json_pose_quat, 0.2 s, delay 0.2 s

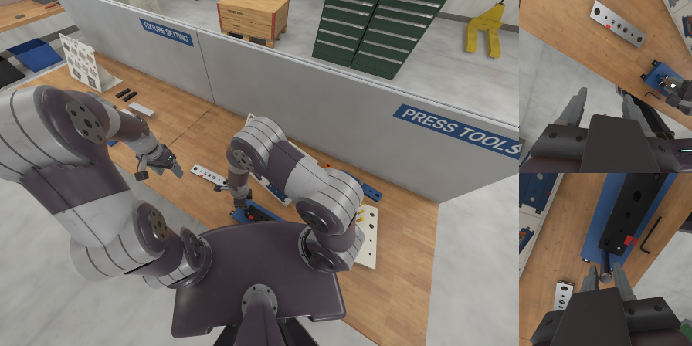R 290 47 122, 0 0 -100, -100 4 0, 29. L 360 296 314, 1 0 -100, -25 -97 -1, 66. Base. Camera 9 -4 866, 50 -5 -86, -9 -100 0
{"right": {"position": [0.290, 0.047, 0.122], "rotation": [0.000, 0.693, -0.721, -0.001], "gripper": 0.029}, "left": {"position": [0.360, 0.296, 0.314], "rotation": [0.002, -0.992, 0.128, -0.003], "gripper": 0.066}, "base": [0.000, 0.000, 0.000]}

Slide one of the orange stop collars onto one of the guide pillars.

{"right": {"position": [0.298, 0.029, 0.168], "rotation": [-0.005, 0.695, -0.719, 0.005], "gripper": 0.061}, "left": {"position": [0.359, 0.296, 0.314]}}
